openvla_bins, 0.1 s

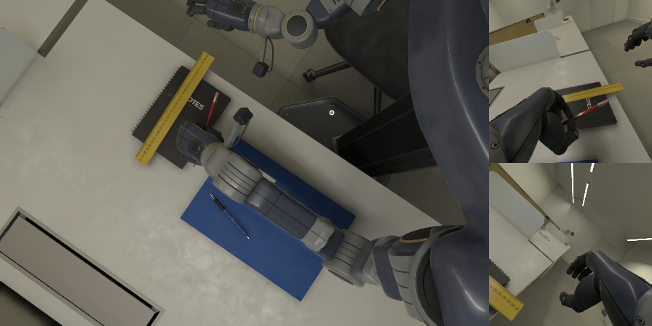R -95 -329 879, -57 -19 80, -73 -31 -60, 37, tips 15 21 124, 21 73 125, 4 73 126, -12 74 122, -28 75 109. L -90 -77 880, 12 -25 96, 94 33 -3, 0, tips 18 -36 106, 19 -52 108, 7 -44 64, -10 -43 57, -22 -41 52. Camera 943, 0 -9 -100

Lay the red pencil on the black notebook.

128 128 128 128 128 128 98 128 128 128 128 128 128 128 128 128 128 128 128 128 128 128 121 124 131 129 129 141 0 128 128 128 128 128 128 128 128 128 128 128 128 128 128 128
